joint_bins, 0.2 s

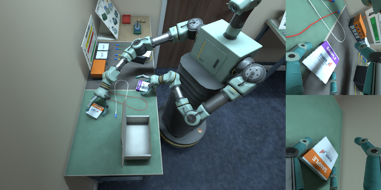R joints 66 29 -81 50 111 -19 31, 787 -187 896, 75 45 -49, 66 -61 44, 122, tips 0 -69 147, 59 35 147, -59 35 147. L joints 45 1 -85 111 29 -88 -101, 409 -216 895, 57 -59 -57, 39 -42 82, 122, tips 0 69 146, 59 -34 147, -59 -34 147. Torso joints 401. Base. Camera 786 352 1774, -31 -46 -83, -86 51 4

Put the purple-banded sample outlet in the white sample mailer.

126 126 132 124 130 126 123 219 128 128 128 128 128 128 128 128 128 128 128 128 125 127 131 127 219 128 128 128 128 128 128 128 128 128 128 128 128 128
